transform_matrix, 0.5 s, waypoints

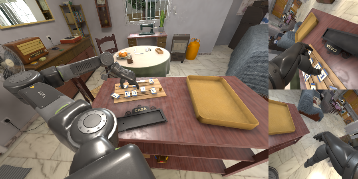R 461 -100 1187, 0 0 -100, 100 0 0, 96, tips 15 -12 123, 21 106 124, 4 106 125, -13 107 122, -28 104 102. L 258 531 951, 11 13 -99, -81 59 -1, 57, tips 15 2 124, 15 -96 125, 6 -44 74, -10 -40 66, -21 -39 60. Base. Head 62 38. Camera 75 78 1339, 32 70 -64, 88 -47 -8
right matrix: 0.000 1.000 -0.004 0.461 1.000 0.000 -0.002 -0.100 -0.002 -0.004 -1.000 1.187; gripper: 0.096; thumb: 0.015 -0.012 0.123; index: 0.021 0.106 0.124; middle: 0.004 0.106 0.125; ring: -0.013 0.107 0.122; little: -0.028 0.104 0.102
left matrix: -0.578 -0.808 0.109 0.258 -0.797 0.588 0.134 0.531 -0.172 -0.010 -0.985 0.951; gripper: 0.057; thumb: 0.015 0.002 0.124; index: 0.015 -0.096 0.125; middle: 0.006 -0.044 0.074; ring: -0.010 -0.040 0.066; little: -0.021 -0.039 0.060
base: 0.000 0.000 0.000
head: 1.078 0.655

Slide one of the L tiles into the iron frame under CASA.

right matrix: 0.000 1.000 -0.006 0.461 1.000 0.000 -0.003 -0.100 -0.003 -0.006 -1.000 1.187
left matrix: -0.775 -0.596 0.213 0.182 -0.579 0.803 0.141 0.663 -0.255 -0.014 -0.967 0.871; index: 0.015 -0.095 0.125; little: -0.022 -0.039 0.060
head: 1.075 0.655
